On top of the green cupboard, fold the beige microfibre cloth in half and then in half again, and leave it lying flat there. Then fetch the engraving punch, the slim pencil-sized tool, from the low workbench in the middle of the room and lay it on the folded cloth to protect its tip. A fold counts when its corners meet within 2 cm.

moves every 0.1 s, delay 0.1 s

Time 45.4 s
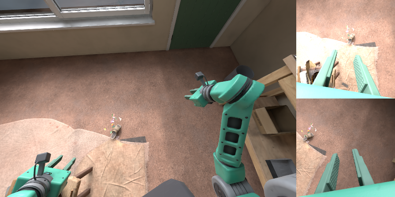C569 R556620300481591536572488569032e581616201 L418620228481591536593529476040e486615151

R500506500e500506500 L500506500e500506500
R500514500e500514500 L500514500e500514500
R500523500e500521499 L500523500e501521499
R500528500e500525498 L500528500e502525498
R500528500e500525498 L500528500e501525499
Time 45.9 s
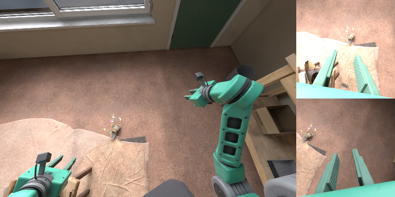C569 R556621300481591536572488569032e581616200 L418620228481591536593529476040e486616150

R500525500e500524499 L500525500e500525500
R500522500e500523500 L500523500e500523500
R500522500e500524501 L500522500e500523500
R500521500e500523501 L500520500e499522501
R500516500e500520503 L500516500e498521502
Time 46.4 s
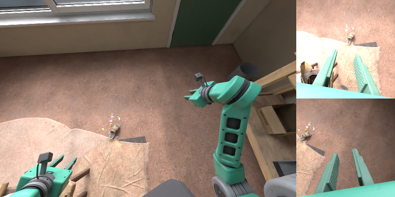C569 R556622300481591536572488569032e581616200 L418621228481591536593529476040e486616150

R500508500e500512503 L500509500e498513502
hold
hold
hold
hold
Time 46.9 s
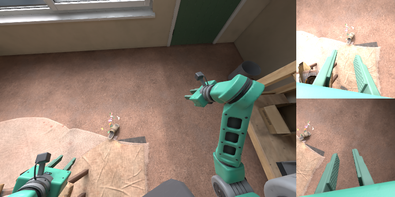C569 R556620300481591536572488569032e581616201 L418620228481591536593529476040e486616151

hold
L495508493499499500484
L489517486497499500500
L482527478495498500500
L477533473494498500500
L475537469494497500500e509508504
